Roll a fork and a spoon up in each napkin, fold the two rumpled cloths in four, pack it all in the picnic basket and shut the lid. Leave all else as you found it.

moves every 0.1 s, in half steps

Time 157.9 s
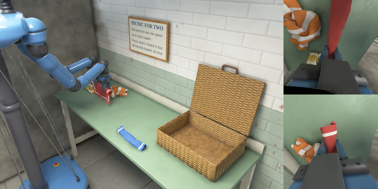C528 R421703658500600500425500434034e377659592 L395703686500600500425500433021e323659653

L505496505
hold
hold
hold
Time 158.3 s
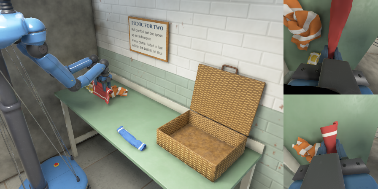C528 R421703658500600500425500434034e377658593 L395703687500600500425500433021e324658654

hold
R500498500
hold
hold
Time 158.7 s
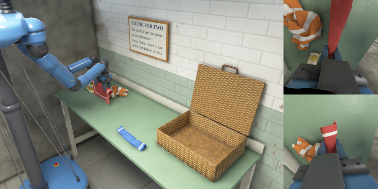C528 R421703658500600500425500434034e377658593 L395703687500600500425500433021e324658654

hold
hold
hold
hold
